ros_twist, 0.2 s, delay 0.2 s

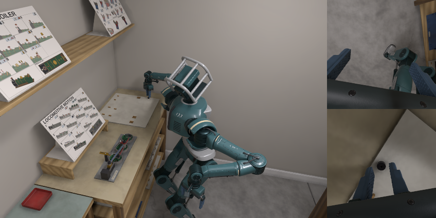R 62 -724 43, 0 0 -100, -19 98 0, 29. L 189 420 33, 0 0 -100, 42 -91 0, 110. Base. Camera 638 1092 1107, -32 -78 -54, -93 36 2

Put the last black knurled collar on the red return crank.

right_twist: {linear: {x: -0.001, y: -0.001, z: -0.004}, angular: {x: 0.00, y: 0.00, z: 0.00}}
right_gripper: {position: 0.029}
left_twist: {linear: {x: 0.000, y: 0.000, z: 0.000}, angular: {x: 0.00, y: 0.00, z: 0.00}}
left_gripper: {position: 0.110}
cmd_vel: {linear: {x: 0.000, y: 0.000}, angular: {z: 0.00}}
